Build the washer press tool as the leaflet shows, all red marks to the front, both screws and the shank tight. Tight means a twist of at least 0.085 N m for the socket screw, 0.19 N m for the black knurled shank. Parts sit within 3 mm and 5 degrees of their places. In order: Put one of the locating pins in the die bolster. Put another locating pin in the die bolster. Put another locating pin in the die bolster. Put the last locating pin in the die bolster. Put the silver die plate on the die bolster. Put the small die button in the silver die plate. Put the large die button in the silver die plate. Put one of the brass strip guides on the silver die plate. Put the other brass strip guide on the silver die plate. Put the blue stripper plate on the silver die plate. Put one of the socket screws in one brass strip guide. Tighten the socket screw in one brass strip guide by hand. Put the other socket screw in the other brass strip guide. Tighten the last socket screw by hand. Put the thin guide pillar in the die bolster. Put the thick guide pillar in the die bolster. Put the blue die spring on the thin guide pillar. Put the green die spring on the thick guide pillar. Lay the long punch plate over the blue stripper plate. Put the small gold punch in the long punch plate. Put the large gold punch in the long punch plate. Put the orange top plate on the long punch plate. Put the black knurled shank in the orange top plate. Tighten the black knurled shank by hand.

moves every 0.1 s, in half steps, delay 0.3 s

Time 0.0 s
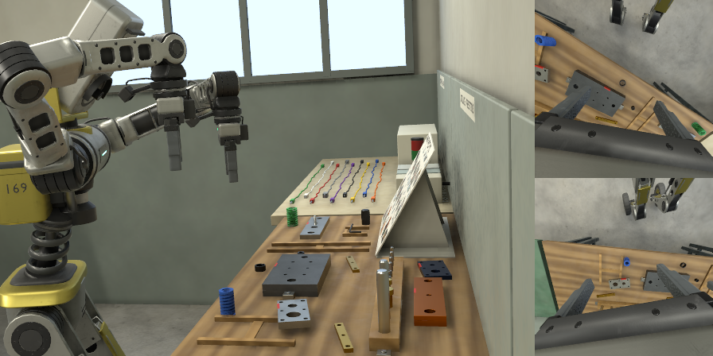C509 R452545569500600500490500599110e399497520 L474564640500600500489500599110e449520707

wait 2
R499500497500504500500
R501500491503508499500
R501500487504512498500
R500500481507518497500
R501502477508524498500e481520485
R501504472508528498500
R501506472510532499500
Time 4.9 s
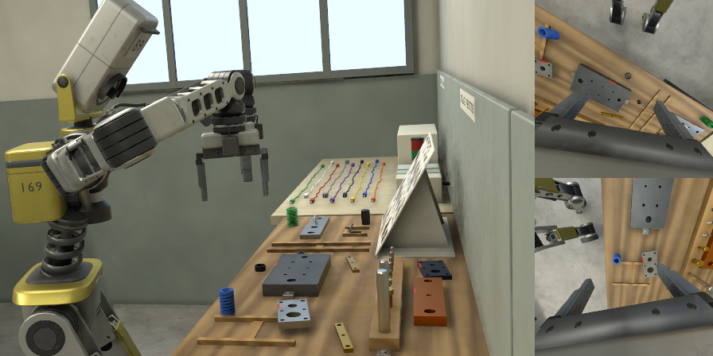C509 R481564576501600500600499503110e440526519 L486564637500600500494500600110e460519705

B522499487
R496498500500500500500 B510500493
B513500487
B528499473
B544498460
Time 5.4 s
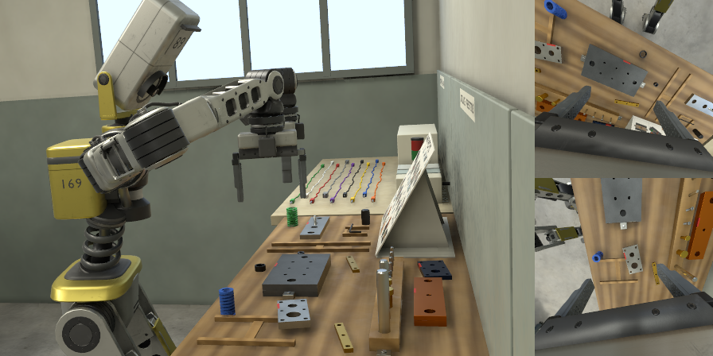C509 R497564569500600500600500495110e452526514 L507564629500600500502500600110e488519698

R508504495 B553498453
B553498453
B545498459
B531499471
B514500486
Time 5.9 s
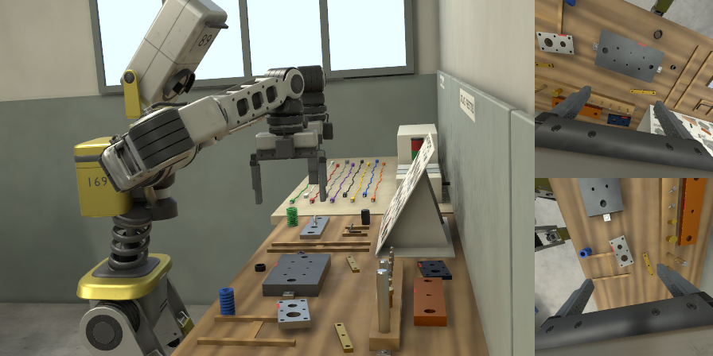C509 R507564556500600500598500483110e456526509 L524564615500600500514500599110e512519688

R497498505
hold
hold
L503500499
L502500501
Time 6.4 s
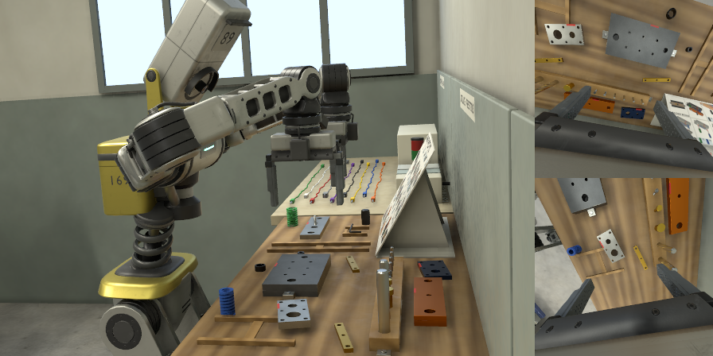C509 R512564549500600500597500476110e458526504 L533564606500600500522500598110e530519677

hold
hold
hold
L514522509500494500500
L532546520500484500500
L554566534500474500500
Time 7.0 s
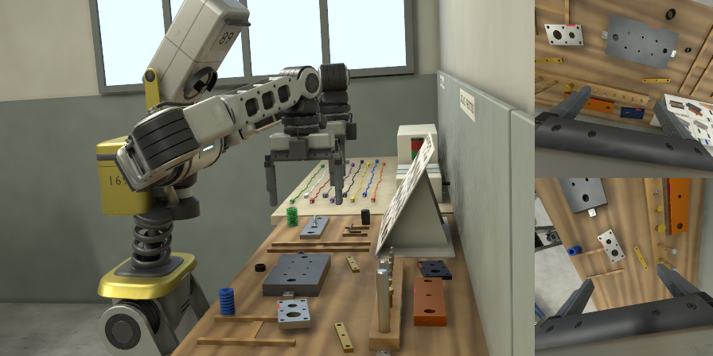C509 R512564549500600500597500476110e458526504 L533564606500600500521500598110e530519677

L569576544500468500500
L579586550500462500500
L583590553500460500460
L579588550500462500460
L569582544501468498460
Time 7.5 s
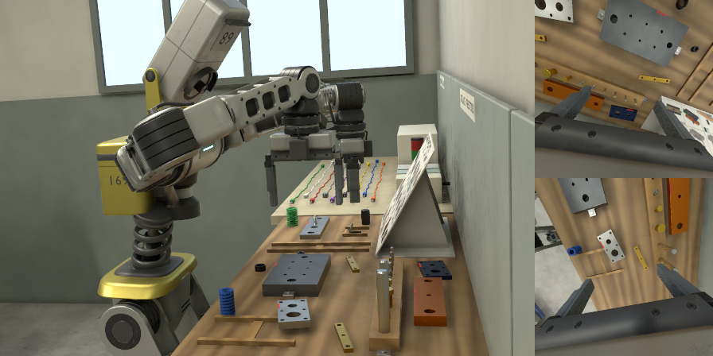C509 R512564549500600500597500476110e458526504 L544577612500600500504500600110e532526684

L551574532501476498460
L532560520498484499463
L515540510
L505520503
L501506498501500498500
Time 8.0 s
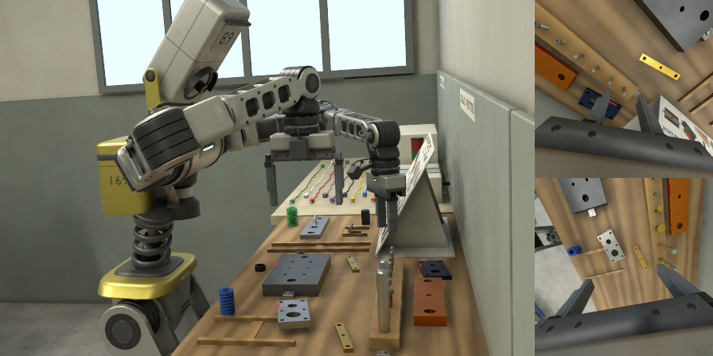C509 R512564549500600500597500476110e458526504 L562599625500600500473499596031e533538690

hold
hold
hold
L498510499
L498524499
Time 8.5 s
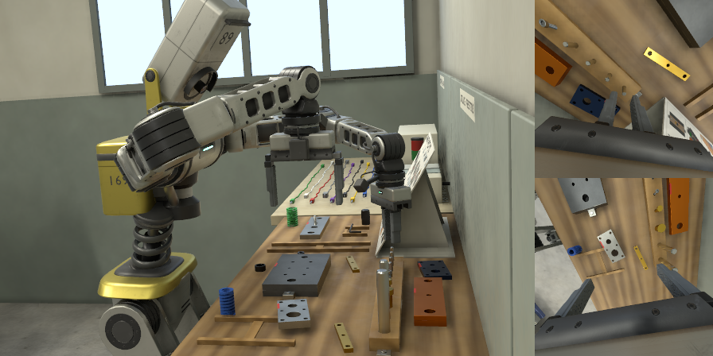C509 R512564549500600500597500476110e458526504 L565605626500600500470500595024e533541690

L498538499
L500544500
L500532500
L500514500
hold
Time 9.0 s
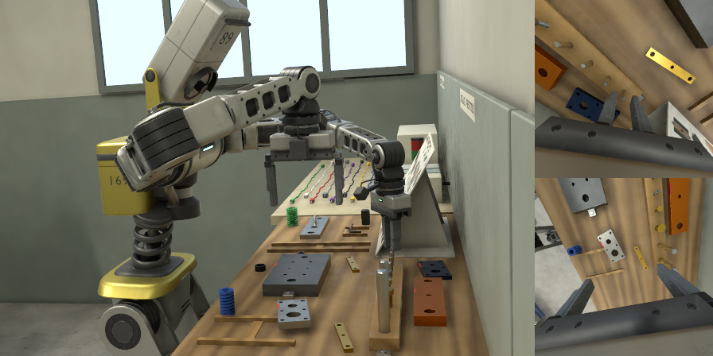C509 R512564549500600500597500476110e458526504 L564611626500600500470500595024e533543690

L500502500
L500500500500500500476
L500500500
hold
hold
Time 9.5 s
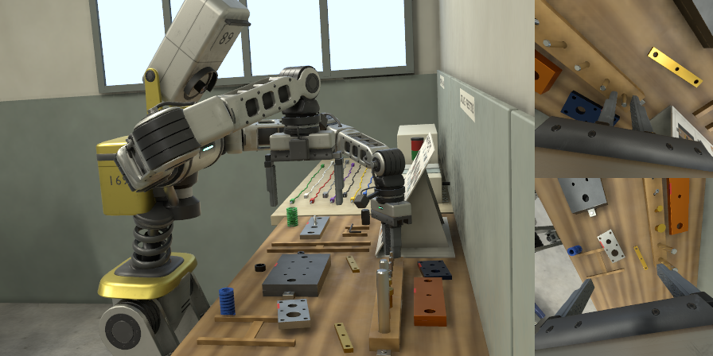C509 R512564549500600500597500476110e458526504 L564614626500600500470500595023e533546690

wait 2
L500476500
L497454498
Re500500500 L481450493500508500500e500468504
L461464487500516500500
L434478477500526500500
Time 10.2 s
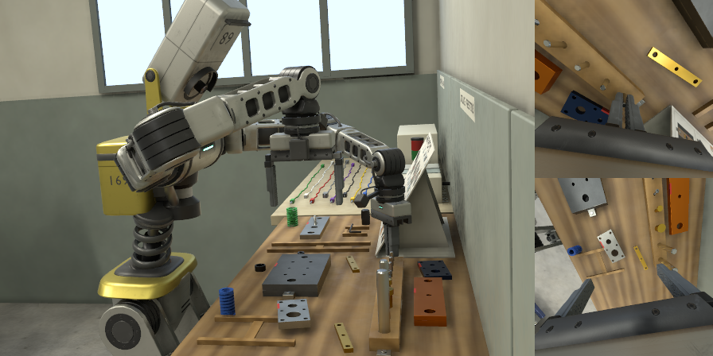C509 R512564549500600500597500476110e458526504 L564613626500600500470500595006e533545690

L411486469501534503500
L395494464502540501500
L392498462500542500500
L390504461500542500500
L390506461499542502500
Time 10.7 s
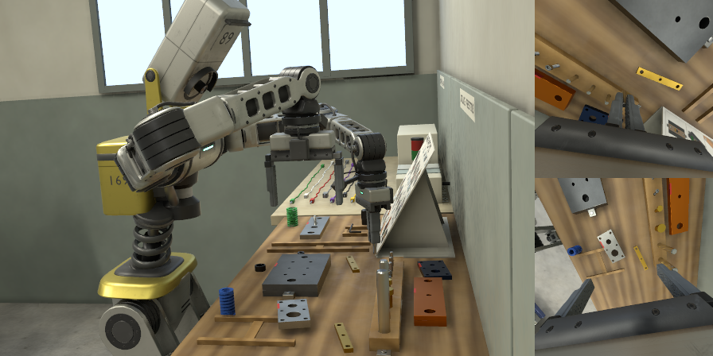C509 R512564549500600500597500476110e458526504 L551604621500600500488500599006e533539690

L397508465501538503500
L411510469502534501500e499498450
L434510477500526500500
L458510485499516502500
L480510494499508502500
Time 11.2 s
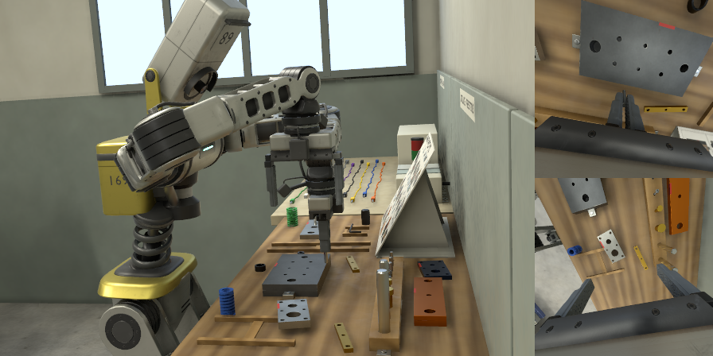C509 R512564549500600500597500476110e458526504 L522604611500600500525500597006e534539681

L494508498
L500504500
hold
hold
hold
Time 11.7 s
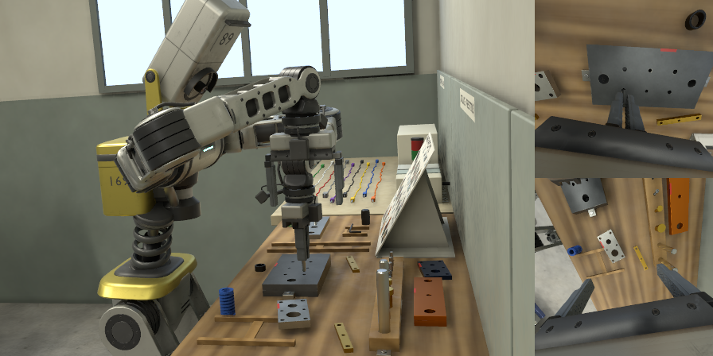C509 R512564549500600500597500476110e458526504 L512607607500600500539500592006e534540675

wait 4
L500504500
L498508499
L498512499
L501510498
L501506498
L500502500
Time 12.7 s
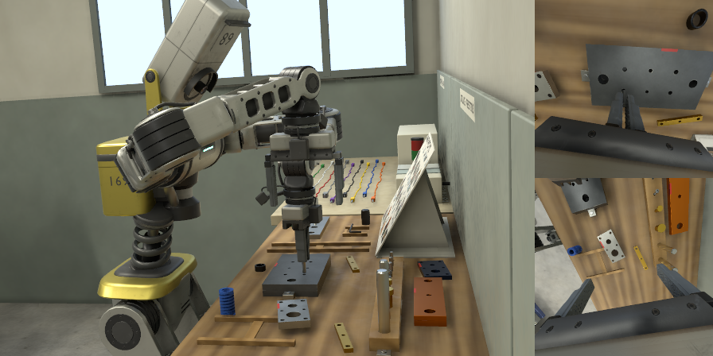C509 R512564549500600500597500476110e458526504 L512608607500600500539500592006e534540675

hold
hold
L500512500
L500522500
L500518500
L500506500
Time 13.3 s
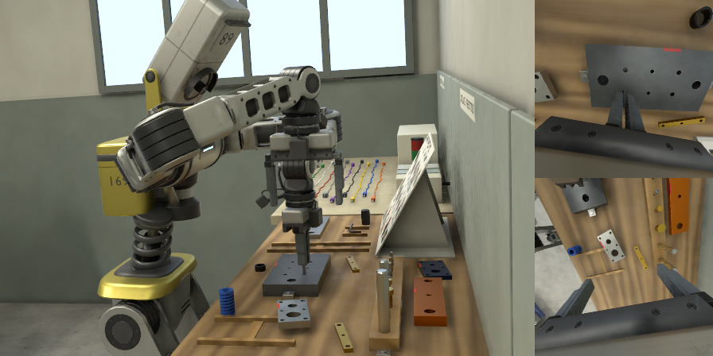C509 R512564549500600500597500476110e458526504 L512609607500600500539500592006e534541675

L500504500
hold
L500504500500500500510
L500504500500500500508
hold
hold
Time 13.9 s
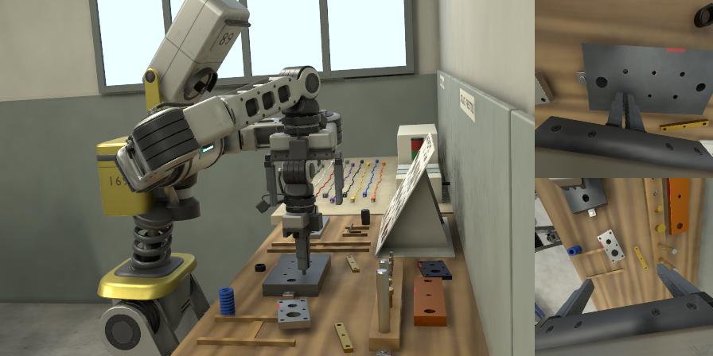C509 R512564549500600500597500476110e458526504 L512612607500600500539500592006e534543674

L500494500
L500474500
L504456500500498500500
L517454504500492500500
L536464506500484500509
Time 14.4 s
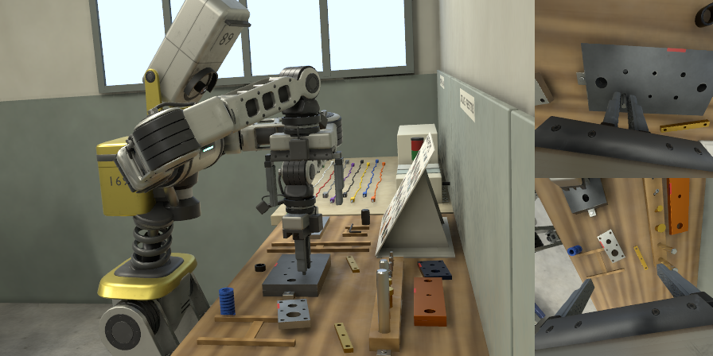C509 R512564549500600500597500476110e458526504 L512612607500600500539500592014e534543674

L565476510500474500500
L587484515500466500500
L601490517500462500500
L605496517500458500500
L607500518500458500500
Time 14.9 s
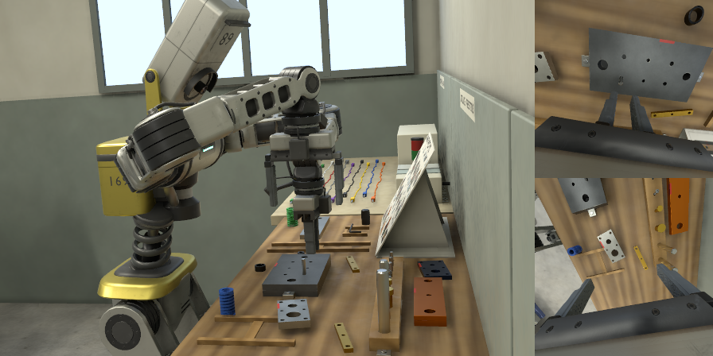C509 R512564549500600500597500476110e458526504 L520603608500600500528500596023e534538679

L604504519500458500500
L598506517501462498500
L586510514501466498500
L563510509499474497500
L541510507498484499500
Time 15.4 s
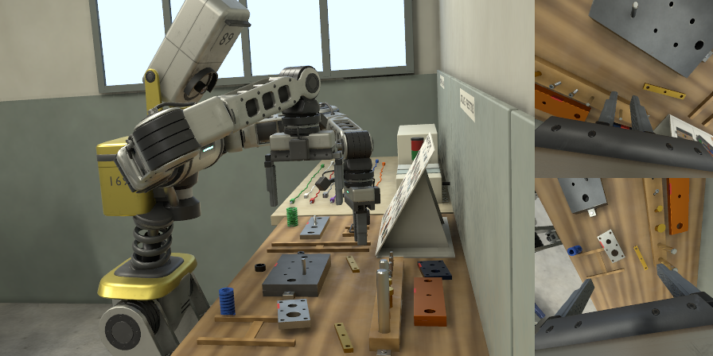C509 R512564549500600500597500476110e458526504 L547602613499600500490500600023e534539684

L519510503500492500500
L506512499
hold
hold
hold
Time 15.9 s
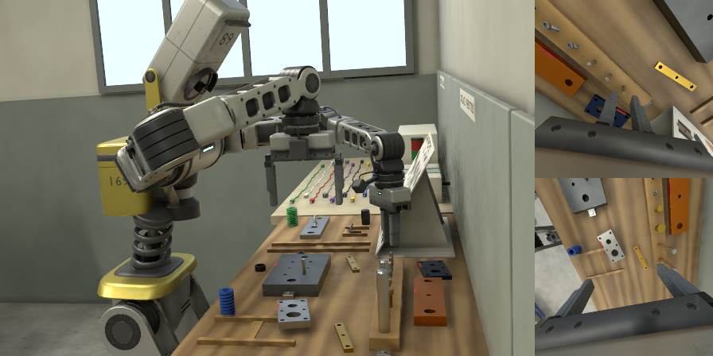C509 R512564549500600500597500476110e458526504 L562604616499600500470500595023e534541682

hold
L499510502
L498524503
L499538502
L500544500e499514497
L500534500
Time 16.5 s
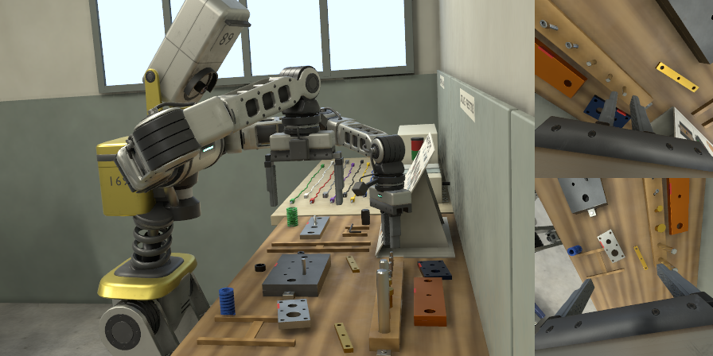C509 R512564549500600500597500476110e458526504 L562606616500600500470500595023e534542681

L500514500
hold
L500500500
L500500500500500500476
hold
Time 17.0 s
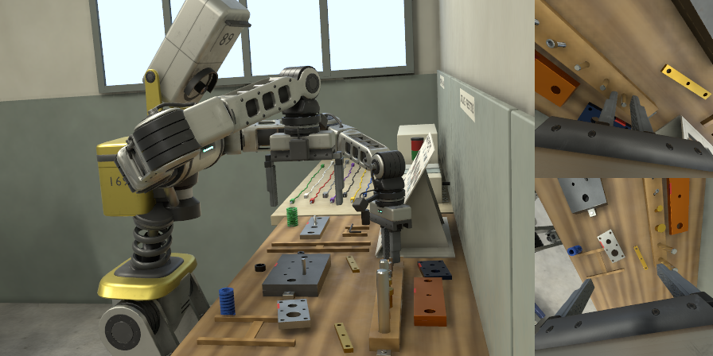C509 R512564549500600500597500476110e458526504 L562614616500600500470500595023e534545681

hold
hold
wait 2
L500476500
L497454501
L484452506498506499500
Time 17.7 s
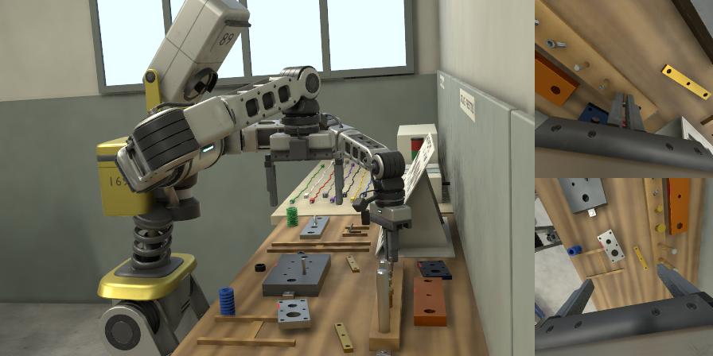C509 R512564549500600500597500476110e458526504 L562614616500600500470500595006e534545681

L466466512500512500500
L443478518500520500500
L423486524500526500500
L411492529502530501500
L407498531502530501500
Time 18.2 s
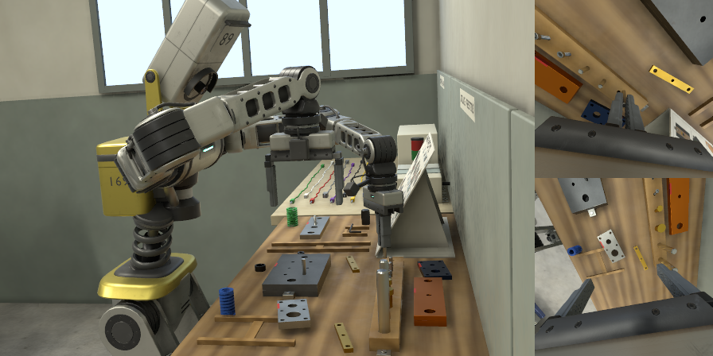C509 R512564549500600500597500476110e458526504 L557605618500600500476500597006e534541685

L404504531501532503500
L404506531501532503500
L411508529502530501500
L423510524502526501500e497496512
L443512518501518503500
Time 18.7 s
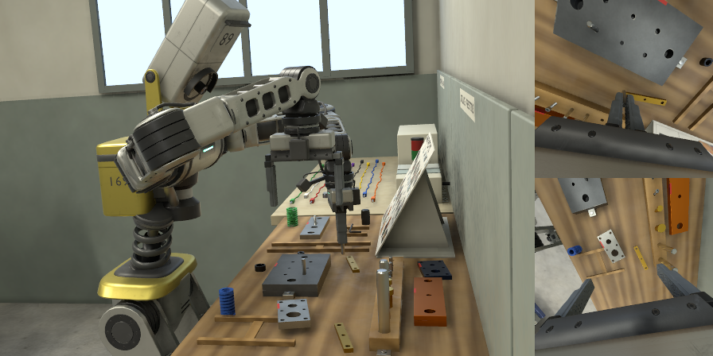C509 R512564549500600500597500476110e458526504 L533604626500600500504500600006e532539696

L464510512499512502500
L482510505
L494508501
hold
hold
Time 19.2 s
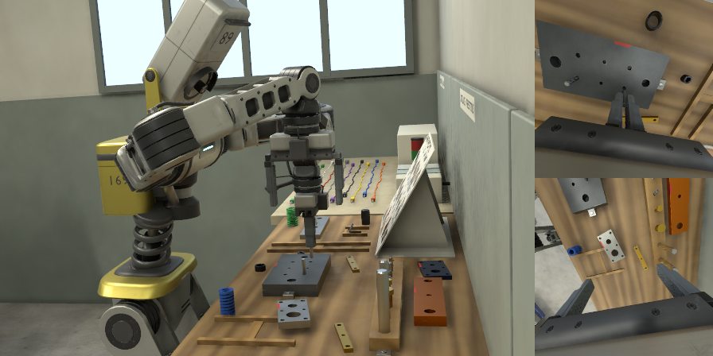C509 R512564549500600500597500476110e458526504 L517606631500600500522500598006e531539700

hold
L501504498
L501508498
L500512500
L500510500
L500506500
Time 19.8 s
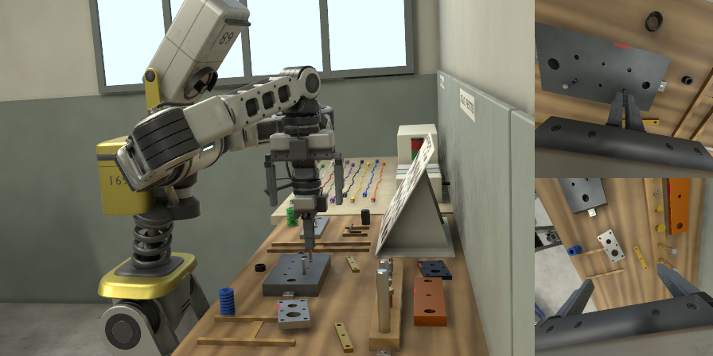C509 R512564549500600500597500476110e458526504 L517608631499600500522500598006e531539700

hold
hold
hold
L500512500
L500522500
L500518500
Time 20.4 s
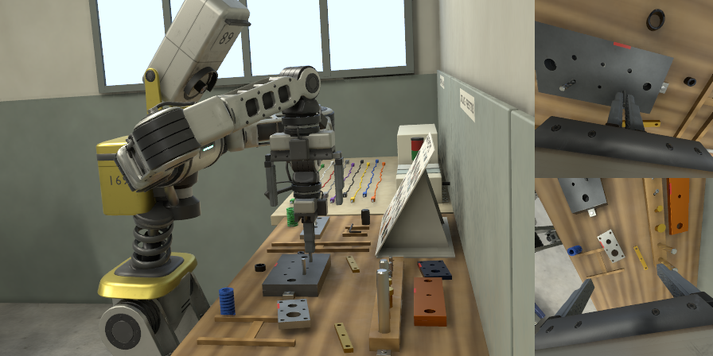C509 R512564549500600500597500476110e458526504 L517609631500600500522500598006e532541700

hold
hold
L500504500500500500510
L500504500500500500508
hold
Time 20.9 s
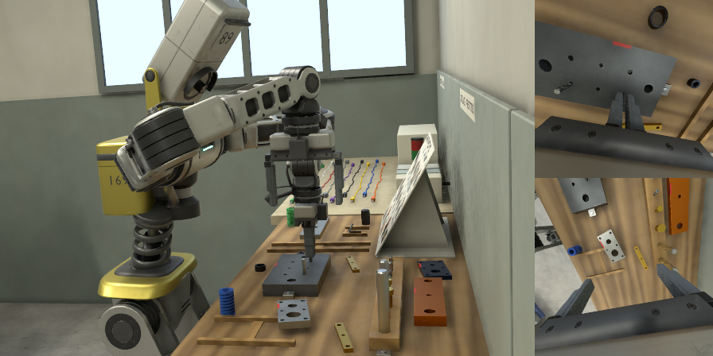C509 R512564549500600500597500476110e458526504 L517612631500600500522500598006e532542700

hold
L500486500
L500464500
L508452495500498500500
L522458488500492500500
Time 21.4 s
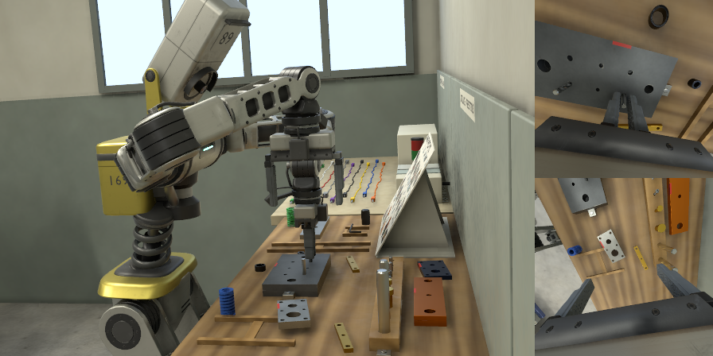C509 R512564549500600500597500476110e458526504 L517613631500600500522500598014e532542700

L544470476500486500509
L564480463500478500500
L579488453500472500500
L587494449500470500500
L590498448501468498500e507496445
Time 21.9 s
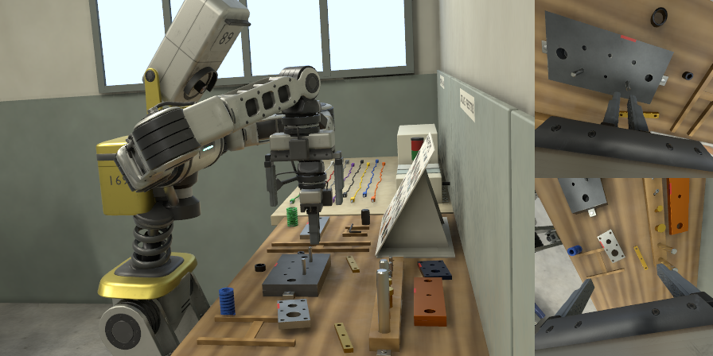C509 R512564549500600500597500476110e458526504 L522603628500600500516500599022e532538699

L592502449501468498500
L588504451499470497500
L578508455498472499500
L564510463498478499500
L545512474499484497500
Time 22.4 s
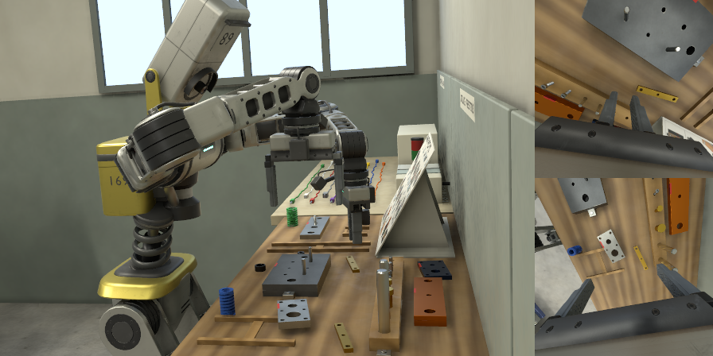C509 R512564549500600500597500476110e458526504 L545601615499600501488499599023e534538685

L526512486499490497500
L512512493
L503510499
hold
hold
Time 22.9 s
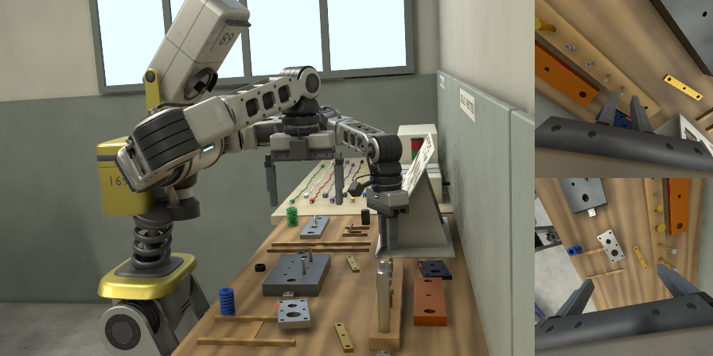C509 R512564549500600500597500476110e458526504 L560604606500600500470500595023e533541673

L500500500
hold
L500506500
L500516500
L500530500
L500542500
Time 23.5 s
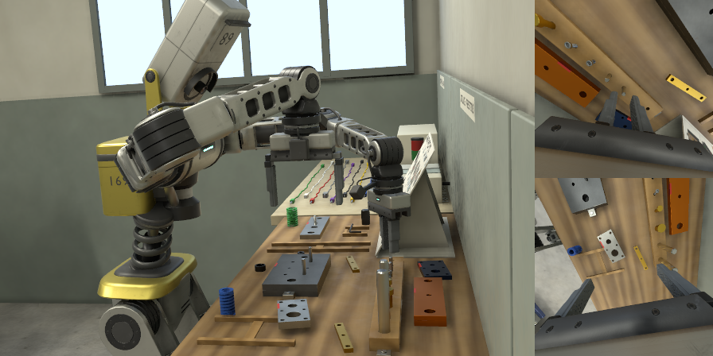C509 R512564549500600500597500476110e458526504 L560605606500600500470500595023e533541673

L500540500
L500524500
hold
L500502500
L500500500500500500476
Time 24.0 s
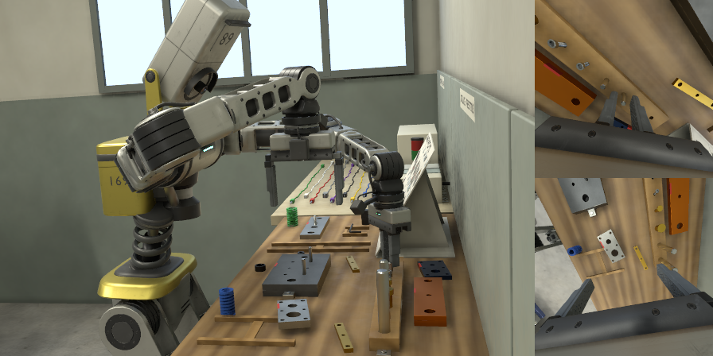C509 R512564549500600500597500476110e458526504 L560614606500600500470500595023e533546672

hold
L500500500
hold
hold
hold
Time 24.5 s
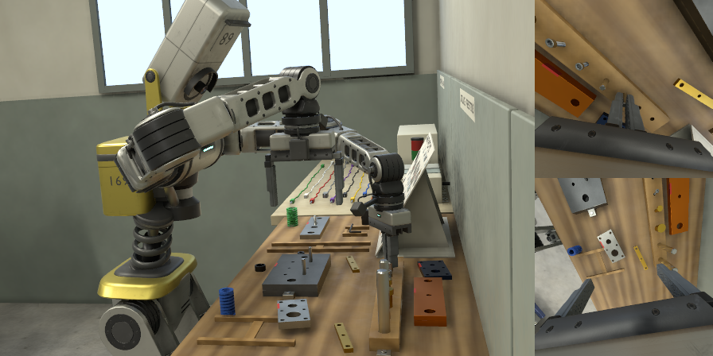C509 R512564549500600500597500476110e458526504 L560614606500600500470500595006e533546672

L500476500
L496452500500502500500
L478440500500510500500
L456444503500518500500
L426448505500530500500
L401452506502542501500
L384460507502550501500
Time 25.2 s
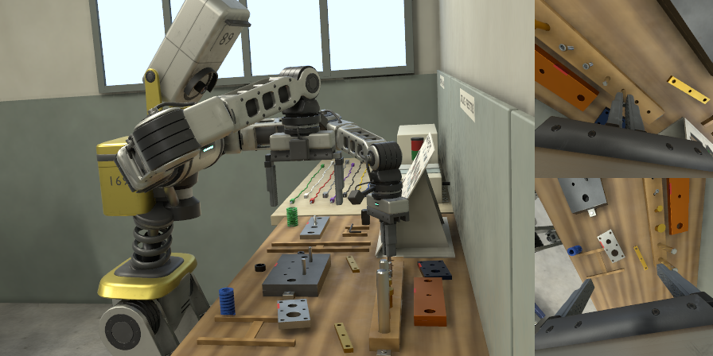C509 R512564549500600500597500476110e458526504 L558606606501600500473500596006e534542674

L377468507501554503500
L377478507501554503500e498478503
L377490507502552501500
L384510507500548500500
L398530504499544502500
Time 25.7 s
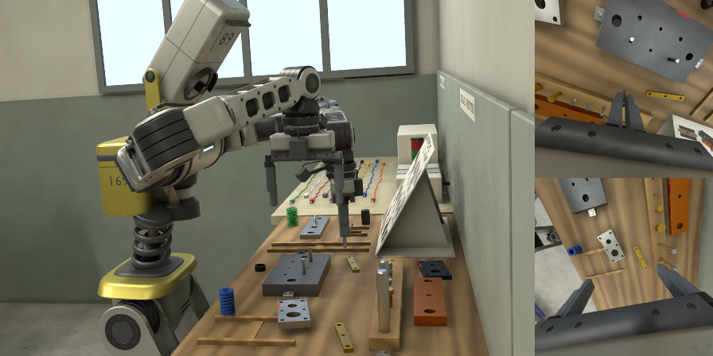C509 R512564549500600500597500476110e458526504 L532594608501600500511500599006e533535680

L427558503501532503500
L451576502502520501500
L476558501500510500500
L493526500
hold
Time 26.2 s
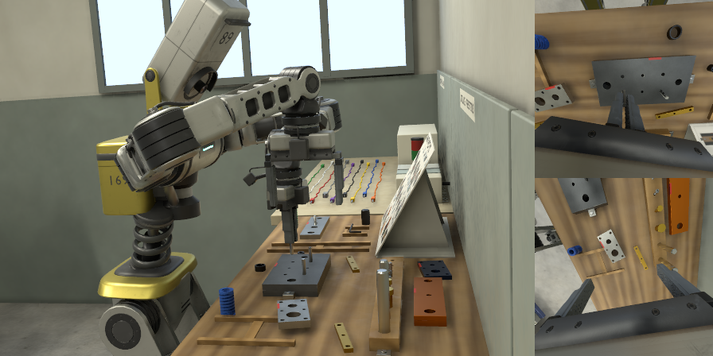C509 R512564549500600500597500476110e458526504 L504599609501600500550500587006e533536675

hold
hold
L501504498
L501508498
L500510500
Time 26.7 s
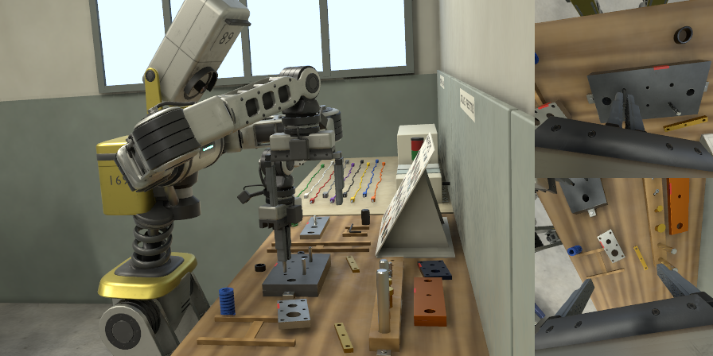C509 R512564549500600500597500476110e458526504 L501607609501600500554500584006e533540673

L500510500
hold
L500504500
hold
hold
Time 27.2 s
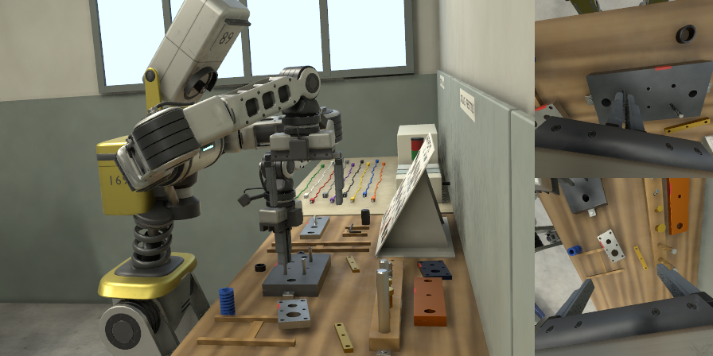C509 R512564549500600500597500476110e458526504 L501609609501600500554500584006e533541673

L500512500
L500522500
L500518500
hold
hold
